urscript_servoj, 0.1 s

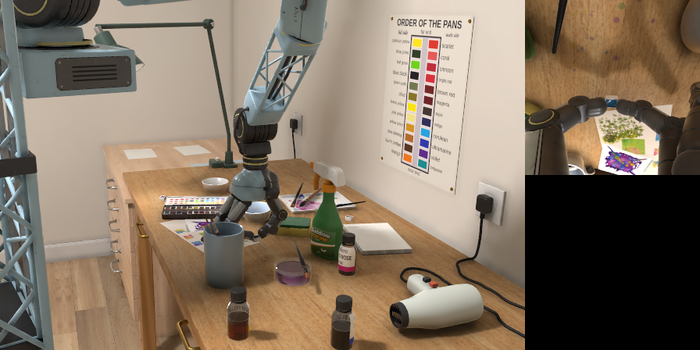R joints 53 79 39 128 63 -44 89, 468 -90 40, 1 -1 -100, -99 14 -1, 11, tips 0 -20 158, 30 115 165, 0 15 160, -30 116 165. Torso joints 697. Base. Camera -241 -1180 566, 53 80 -27, 83 -55 1
servoj([0.9334, 1.3730, 0.6837, 2.2298, 1.0944, -0.7728, 1.5549])
rq_move(236)
set_thumb([0.000, -0.020, 0.158])
set_index([0.030, 0.115, 0.165])
set_middle([0.000, 0.015, 0.160])
set_ring([-0.030, 0.116, 0.165])
set_torso([0.697])
set_base([0.000, 0.000, 0.0000])

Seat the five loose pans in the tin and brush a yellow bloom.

servoj([0.9331, 1.3663, 0.6884, 2.2369, 1.1006, -0.7744, 1.5516])
rq_move(255)
set_thumb([0.000, -0.018, 0.157])
set_middle([0.000, 0.012, 0.159])
set_ring([-0.030, 0.119, 0.161])
set_base([0.000, 0.000, 0.0002])
